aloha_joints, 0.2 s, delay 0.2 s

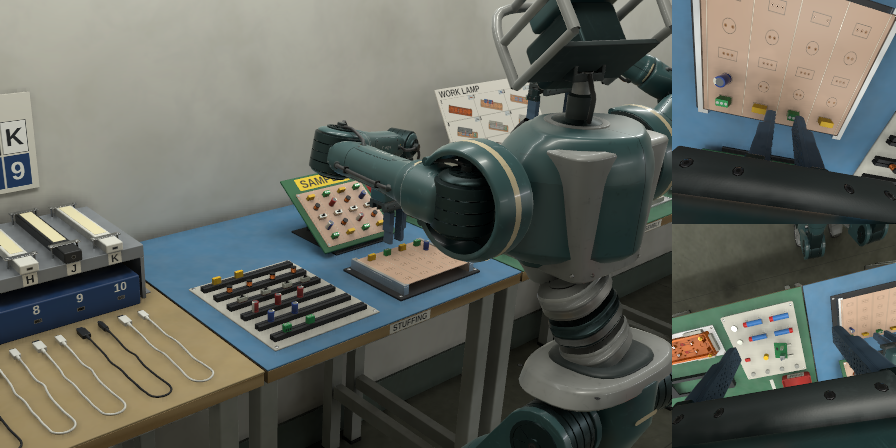R joints 124 76 -88 120 -64 115 -130, 311 -332 309, 0 0 -100, 0 100 0, 110. L joints 90 1 -102 72 -86 79 -109, 478 -56 63, 0 0 -100, -1 100 0, 21. Torso joints 358. Base. Camera -688 1099 732, 71 -60 -37, -64 -77 3
[1.579, 0.018, -1.775, 1.257, -1.502, 1.381, -1.903, 0.20, 2.170, 1.334, -1.541, 2.100, -1.108, 2.011, -2.268, 1.00, 0.358, 0.000, 0.000, 0.000]

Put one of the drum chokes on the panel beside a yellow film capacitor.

[1.587, 0.229, -1.784, 1.354, -1.510, 1.375, -2.017, 0.19, 2.170, 1.334, -1.541, 2.100, -1.109, 2.012, -2.267, 1.00, 0.358, 0.000, 0.000, 0.000]
